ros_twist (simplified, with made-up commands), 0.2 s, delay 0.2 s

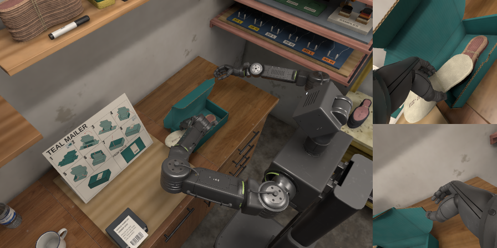R 632 -298 1095, 34 88 -34, 93 -36 0, 28, tips 13 19 104, 17 59 105, 4 59 105, -11 60 102, -23 62 92. L 535 34 1024, 0 0 -100, -94 34 0, 53, tips 13 -6 105, 17 -70 105, 3 -74 105, -11 -77 102, -23 -68 92. Base. Camera 60 637 2082, 39 -47 -79, -76 -65 1

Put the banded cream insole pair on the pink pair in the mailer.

right_twist: {linear: {x: -0.001, y: -0.002, z: 0.000}, angular: {x: 0.00, y: 0.00, z: 0.00}}
right_gripper: {position: 0.027}
right_thumb: {thumb_x: 0.000, thumb_y: 0.000, thumb_z: 0.000}
right_index: {index_x: 0.000, index_y: 0.000, index_z: 0.000}
right_middle: {middle_x: 0.000, middle_y: 0.000, middle_z: 0.000}
right_ring: {ring_x: 0.000, ring_y: 0.000, ring_z: 0.000}
right_little: {little_x: 0.000, little_y: 0.000, little_z: 0.000}
left_twist: {linear: {x: 0.031, y: -0.200, z: -0.069}, angular: {x: -0.01, y: 0.00, z: 0.35}}
left_gripper: {position: 0.038}
left_thumb: {thumb_x: 0.000, thumb_y: 0.000, thumb_z: 0.000}
left_index: {index_x: 0.000, index_y: 0.000, index_z: 0.000}
left_middle: {middle_x: 0.000, middle_y: 0.000, middle_z: 0.000}
left_ring: {ring_x: 0.000, ring_y: 0.000, ring_z: 0.000}
left_little: {little_x: 0.000, little_y: 0.000, little_z: 0.000}
cmd_vel: {linear: {x: 0.000, y: 0.000}, angular: {z: 0.00}}
